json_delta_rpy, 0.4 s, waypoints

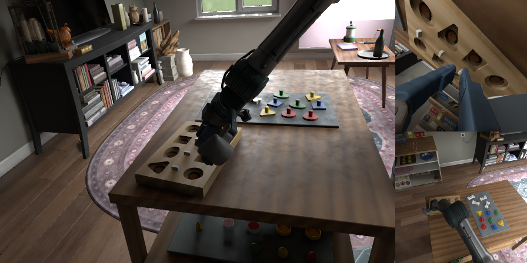R 726 193 82, 55 -19 -81, -18 92 -34, 13. Base. Camera 483 920 529, 29 -83 -47, -96 -28 -8

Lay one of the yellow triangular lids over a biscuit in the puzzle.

{"arm": {"position": {"x": -1.5, "y": 4.8, "z": -41.7}, "rotation": {"roll": -0.2, "pitch": -0.4, "yaw": 0.0}}, "base": {"forward": 0.1, "left": 0.1, "turn_left": 0.0}}
